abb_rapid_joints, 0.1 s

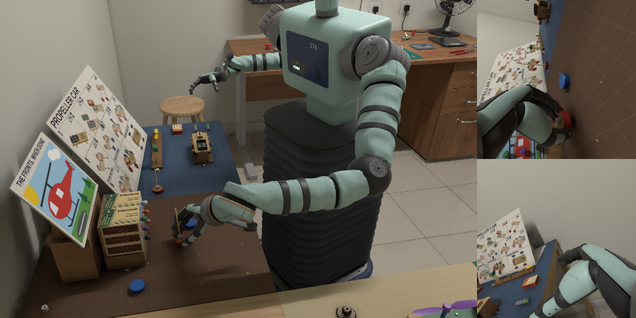R joints -45 24 37 121 133 -51 16, 244 -421 91, 55 78 -30, 80 -59 -5, 81, tips 13 -10 103, 18 89 104, 3 90 105. L joints 44 43 -28 74 106 -60 -80, 621 218 23, 58 -9 -81, 4 100 -8, 23, tips 12 -22 104, 18 -59 105, 4 -56 105. Torso joints 226. Base. Camera 843 856 637, -43 -74 -52, -86 51 -1
T_ROB_R: MoveAbsJ [-44.8,24.0,36.7,121.3,133.2,-50.5,16.1], vmax, fine, tool0;
T_ROB_R: g_MoveTo 80.6;
T_ROB_R: Set_thumb [12.6,-10.3,103.3];
T_ROB_R: Set_index [17.8,89.0,104.3];
T_ROB_R: Set_middle [3.4,89.6,105.3];
T_ROB_L: MoveAbsJ [43.7,43.2,-27.9,73.5,106.4,-59.9,-80.3], vmax, fine, tool0;
T_ROB_L: g_MoveTo 22.9;
T_ROB_L: Set_thumb [12.3,-21.8,104.1];
T_ROB_L: Set_index [18.3,-59.1,105.3];
T_ROB_L: Set_middle [3.8,-55.6,104.5];
Set_torso [226.4];
Set_base [0.0,0.0,0.0];

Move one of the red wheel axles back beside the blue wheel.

T_ROB_L: MoveAbsJ [43.6,43.0,-28.2,73.5,105.4,-59.4,-80.5], vmax, fine, tool0;
T_ROB_L: g_MoveTo 7.9;
T_ROB_L: Set_thumb [14.0,-31.6,101.9];
T_ROB_L: Set_index [17.7,-50.2,103.3];
T_ROB_L: Set_middle [3.8,-55.9,104.4];
